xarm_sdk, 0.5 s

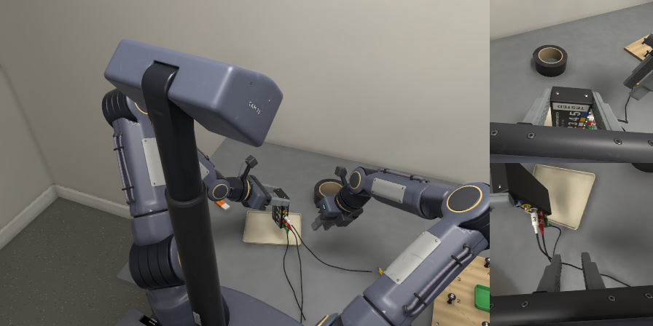R 468 8 142, -5 46 -89, 73 -59 -35, 28. L 484 149 175, 70 -49 -53, -54 -84 6, 55. Base. Camera -306 -289 1030, 64 45 -63, 54 -84 -5
right.set_servo_cartesian([468.2, 7.7, 141.5, -158.6, -17.9, 44.5])
right.set_gripper_position(214)
left.set_servo_cartesian([484.1, 149.1, 174.6, 173.0, -58.1, -26.6])
left.set_gripper_position(422)
base.move(0.0, 0.0, 0.0)

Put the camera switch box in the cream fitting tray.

right.set_servo_cartesian([476.6, -119.0, 105.5, -176.2, -21.0, 43.8])
left.set_servo_cartesian([483.9, 149.6, 175.0, 172.9, -58.1, -26.4])
left.set_gripper_position(345)
base.move(0.1, 0.0, 0.0)
